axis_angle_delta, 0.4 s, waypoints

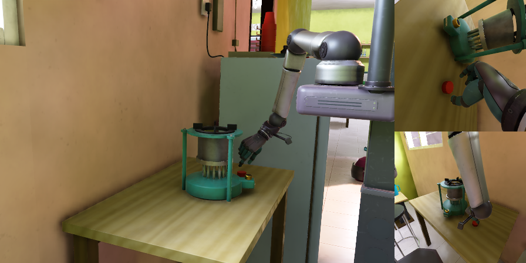R 452 -243 63, 45 -5 -89, 18 98 4, 37, tips 15 11 124, 15 82 126, 6 44 74, -10 40 66, -22 39 60. Base. Camera -120 1161 470, 50 -85 -18, -86 -51 2

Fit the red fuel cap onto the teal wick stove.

position: 1.5 0.0 -4.7; rotation: -0.63 -0.49 -0.61 0.2; gripper: 3.7; thumb: 0.0 0.0 0.0; index: 0.0 0.1 0.0; middle: 0.0 0.0 0.0; ring: 0.0 0.0 0.0; little: 0.0 0.0 -0.1
